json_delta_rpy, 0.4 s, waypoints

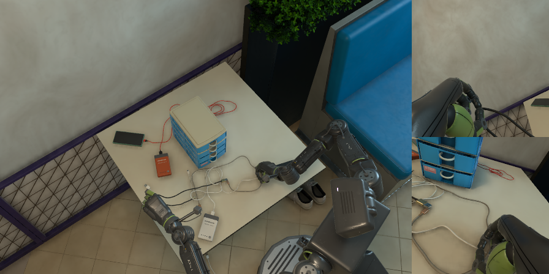R 448 -119 -5, 18 31 -93, 86 -51 0, 0, tips 18 38 106, 19 50 107, 7 45 63, -10 43 56, -22 41 51. L 667 331 284, 71 -12 -70, -70 6 -72, 0, tips 18 -45 106, 18 -59 108, 7 -45 63, -10 -43 56, -22 -42 51. Base. Camera 83 658 1812, 33 -38 -86, -78 -63 -2

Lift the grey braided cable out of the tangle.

{"right": {"position": {"x": -0.7, "y": -0.3, "z": -1.6}, "rotation": {"roll": 0.0, "pitch": 0.1, "yaw": 0.0}, "thumb": {"thumb_x": 0.8, "thumb_y": 10.1, "thumb_z": -5.1}, "index": {"index_x": 1.9, "index_y": -9.0, "index_z": -5.9}, "middle": {"middle_x": 0.0, "middle_y": -0.8, "middle_z": 0.6}, "ring": {"ring_x": -0.1, "ring_y": 0.2, "ring_z": -0.4}, "little": {"little_x": 0.6, "little_y": -0.8, "little_z": 0.8}}, "left": {"position": {"x": 1.7, "y": 7.7, "z": 20.0}, "rotation": {"roll": 0.2, "pitch": -2.1, "yaw": 0.2}, "thumb": {"thumb_x": 1.0, "thumb_y": -9.8, "thumb_z": -6.2}, "index": {"index_x": 2.0, "index_y": 10.0, "index_z": -5.2}, "middle": {"middle_x": 0.0, "middle_y": 0.2, "middle_z": 0.1}, "ring": {"ring_x": -0.1, "ring_y": -0.2, "ring_z": -0.1}, "little": {"little_x": 0.4, "little_y": 0.0, "little_z": -0.1}}, "base": {"forward": -0.1, "left": 0.2, "turn_left": 0.0}}
